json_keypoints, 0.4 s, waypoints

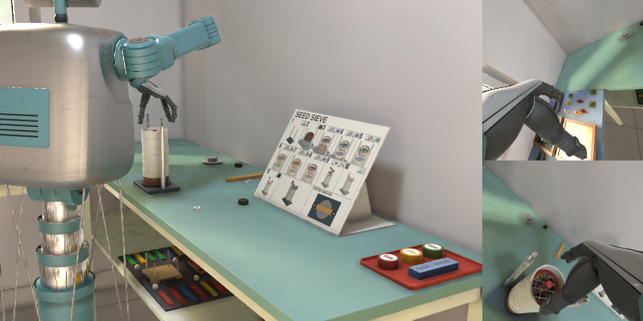R 409 -117 1000, 0 -1 -100, 70 -71 0, 95, tips 15 -8 124, 24 101 126, 6 103 126. L 410 400 1099, 0 0 -100, -100 0 0, 96, tips 15 12 123, 24 -106 124, 7 -106 125. Base. Camera -1346 -927 1273, 94 27 -21, 28 -96 0
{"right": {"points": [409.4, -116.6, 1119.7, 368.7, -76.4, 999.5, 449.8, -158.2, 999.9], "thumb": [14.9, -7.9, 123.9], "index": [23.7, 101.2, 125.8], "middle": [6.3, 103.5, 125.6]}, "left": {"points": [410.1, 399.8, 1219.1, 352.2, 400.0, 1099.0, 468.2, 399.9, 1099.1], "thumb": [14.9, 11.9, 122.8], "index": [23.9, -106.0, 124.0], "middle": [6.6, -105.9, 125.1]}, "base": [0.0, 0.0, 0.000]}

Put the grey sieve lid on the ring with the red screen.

{"right": {"points": [470.3, -173.9, 1119.1, 437.9, -142.0, 999.2, 501.4, -206.2, 999.0], "thumb": [14.9, 4.9, 124.7], "index": [23.6, 87.3, 125.5], "middle": [6.2, 91.0, 125.6]}, "left": {"points": [410.8, 399.6, 1219.9, 352.3, 400.0, 1100.2, 468.3, 398.3, 1099.6], "index": [23.8, -106.0, 124.0], "middle": [6.7, -106.0, 125.1]}, "base": [0.5, 0.4, 0.000]}
